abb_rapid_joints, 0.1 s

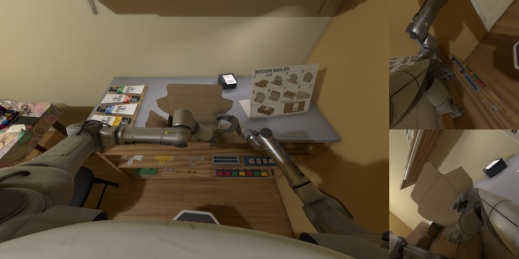R joints 15 30 -24 95 110 -29 4, 611 -77 916, -4 99 -13, 99 6 13, 63, tips 12 11 134, 24 90 135, 7 91 135, -11 92 131. L joints 47 37 -72 119 42 -60 -6, 506 0 877, 26 12 -96, 0 99 12, 79, tips 11 -4 134, 25 -98 135, 7 -99 135, -11 -100 131. Torso joints 801. Base. Head 5 53. Camera 125 6 1491, 60 5 -80, 9 -100 0
T_ROB_R: MoveAbsJ [15.0,30.2,-23.9,94.8,110.4,-29.1,3.8], vmax, fine, tool0;
T_ROB_R: g_MoveTo 63.2;
T_ROB_R: Set_thumb [12.1,11.2,133.9];
T_ROB_R: Set_index [24.4,90.2,135.4];
T_ROB_R: Set_middle [6.5,91.1,135.2];
T_ROB_R: Set_ring [-11.4,91.9,131.1];
T_ROB_L: MoveAbsJ [46.5,37.1,-72.4,119.3,42.1,-60.0,-6.0], vmax, fine, tool0;
T_ROB_L: g_MoveTo 78.7;
T_ROB_L: Set_thumb [10.9,-3.7,133.9];
T_ROB_L: Set_index [25.2,-98.4,135.0];
T_ROB_L: Set_middle [6.6,-98.9,135.1];
T_ROB_L: Set_ring [-10.6,-99.5,131.1];
Set_torso [800.5];
Set_base [0.0,0.0,0.0];
Set_head [5.1,52.7];

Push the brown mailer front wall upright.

T_ROB_R: MoveAbsJ [14.6,28.3,-21.7,92.2,112.5,-32.3,0.1], vmax, fine, tool0;
T_ROB_R: g_MoveTo 62.8;
T_ROB_R: Set_thumb [12.1,11.6,133.7];
T_ROB_R: Set_index [24.4,90.1,135.4];
T_ROB_R: Set_middle [6.5,91.0,135.2];
T_ROB_R: Set_ring [-19.6,94.9,131.1];
T_ROB_L: MoveAbsJ [46.9,37.0,-72.3,118.5,42.8,-59.7,-6.4], vmax, fine, tool0;
T_ROB_L: g_MoveTo 78.6;
T_ROB_L: Set_thumb [11.1,-4.1,133.6];
T_ROB_L: Set_index [24.8,-97.8,135.2];
T_ROB_L: Set_middle [5.8,-98.4,135.1];
T_ROB_L: Set_ring [-11.3,-99.8,131.2];
Set_base [0.1,0.0,0.0];
Set_head [5.2,52.7];
